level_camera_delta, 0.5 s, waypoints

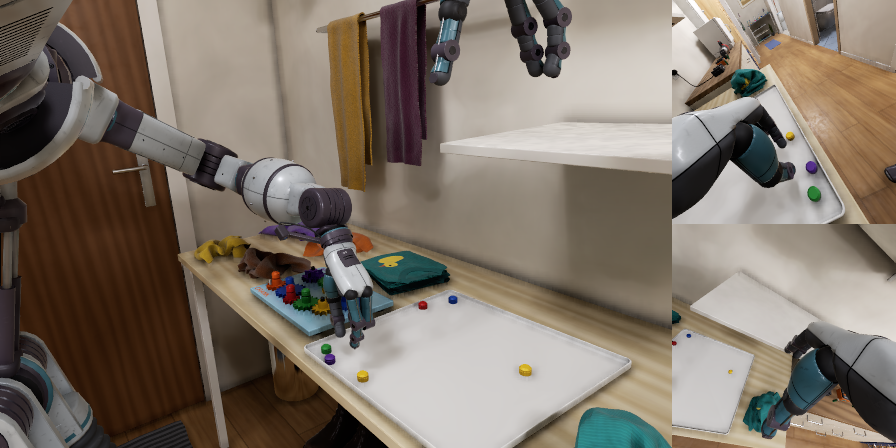R 183 -7 608, 0 100 0, 92 0 38, 119, tips 21 -14 152, 30 130 154, 6 130 155. L -15 454 864, -7 100 -4, -52 0 85, 16, tips 22 -33 153, 23 -84 154, 9 -54 93. Camera 518, -2 26 96, 100 8 0

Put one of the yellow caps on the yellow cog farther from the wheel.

R500500500500500500500t500500500i500500500 L523519439500500499501t500501500i500500500m500500500
